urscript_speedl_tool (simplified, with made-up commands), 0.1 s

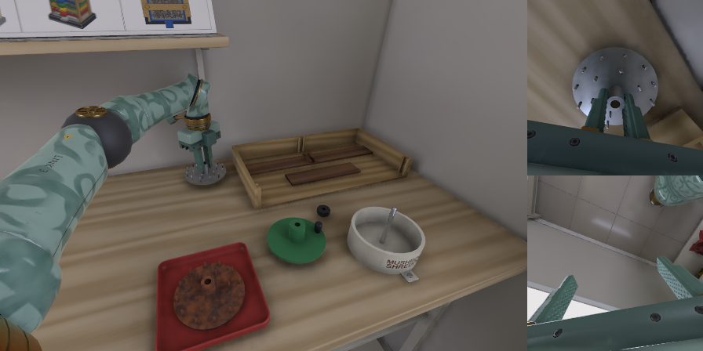R 524 187 -356, 0 100 0, -80 0 60, 110. L -172 373 632, 0 100 0, 57 0 82, 21. Base. Head 37 33. Camera 1295, 0 54 84, 100 0 0

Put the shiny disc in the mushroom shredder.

right: speedl(in_tool([0.000, 0.000, 0.000, 0.00, 0.00, 0.00]), a=5)
right: rq_move(0)
left: speedl(in_tool([-0.125, -0.108, -0.041, 0.00, 0.00, 0.00]), a=5)
left: rq_move(255)
set_base([0.000, 0.000, 0.00])
set_head([0.00, 0.00])
